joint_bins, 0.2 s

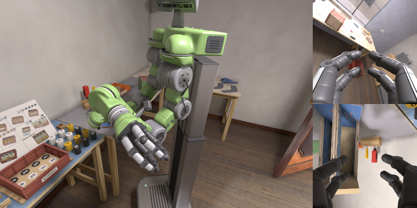R joints -28 2 31 57 61 137 132, 502 -222 998, 16 -92 -37, 98 19 -7, 62, tips 19 -39 146, 18 39 147, -18 39 147, -18 -39 146. L joints 31 -15 62 98 49 131 -57, 211 559 1328, -54 80 -26, 49 55 68, 12, tips 18 14 147, 18 -14 147, -18 -14 147, -18 14 146. Torso joints 831. Base. Camera 271 820 1620, -17 -87 -47, -99 16 5

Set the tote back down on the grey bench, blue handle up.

126 129 115 112 102 142 145 126 128 128 128 128 128 128 128 128 128 128 128 128 128 128 128 128 128 128 128 24 128 128 128 128 128 128 128 128 128 128 128 128 128 128 128 128
